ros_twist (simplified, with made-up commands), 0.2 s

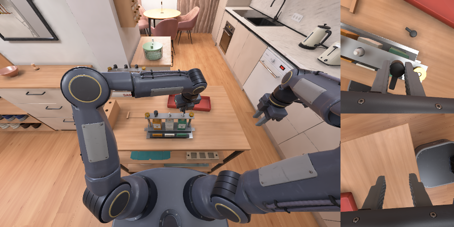R 351 -419 232, 0 0 -100, -98 18 0, 36. L 434 -73 218, 26 7 -96, 27 -96 1, 22. Base. Head 0 53. Camera 47 -1 683, 61 0 -80, 0 -100 0

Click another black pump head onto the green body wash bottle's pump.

right_twist: {linear: {x: 0.000, y: 0.000, z: 0.000}, angular: {x: 0.00, y: 0.00, z: 0.00}}
right_gripper: {position: 0.036}
left_twist: {linear: {x: -0.020, y: 0.003, z: 0.008}, angular: {x: 0.00, y: -0.01, z: -0.22}}
left_gripper: {position: 0.010}
cmd_vel: {linear: {x: 0.000, y: 0.000}, angular: {z: 0.00}}
head: {pan: 0.00, tilt: 0.00}
